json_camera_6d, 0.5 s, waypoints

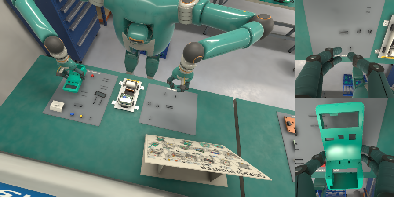R -425 -126 826, -8 45 89, -98 -18 0, 73, tips 0 -49 145, 12 42 146, -12 42 146. L 142 -55 709, -8 45 89, -98 -22 2, 12, tips 0 15 146, 12 -14 147, -12 -14 147. Base. Camera 761, 8 -46 -89
{"right": {"position": [-0.425, -0.126, 0.826], "rotation": [-0.156, 0.873, -0.462, -0.984, -0.176, 0.000], "gripper": 0.073, "thumb": [0.000, -0.049, 0.145], "index": [0.012, 0.042, 0.146], "middle": [-0.012, 0.042, 0.146]}, "left": {"position": [0.142, -0.055, 0.709], "rotation": [-0.204, 0.865, -0.458, -0.976, -0.218, 0.023], "gripper": 0.012, "thumb": [0.000, 0.015, 0.146], "index": [0.012, -0.014, 0.147], "middle": [-0.012, -0.014, 0.147]}, "base": [0.000, 0.000, 0.000]}

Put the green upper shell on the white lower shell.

{"right": {"position": [-0.233, -0.094, 0.798], "rotation": [-0.189, 0.867, -0.462, -0.979, -0.202, 0.024], "gripper": 0.059, "thumb": [0.000, -0.037, 0.145], "index": [0.012, 0.031, 0.145], "middle": [-0.012, 0.032, 0.146]}, "left": {"position": [0.142, -0.055, 0.709], "rotation": [-0.204, 0.865, -0.458, -0.976, -0.218, 0.023], "gripper": 0.012, "thumb": [0.000, 0.015, 0.145], "index": [0.012, -0.014, 0.147], "middle": [-0.012, -0.014, 0.147]}, "base": [0.000, 0.000, 0.000]}
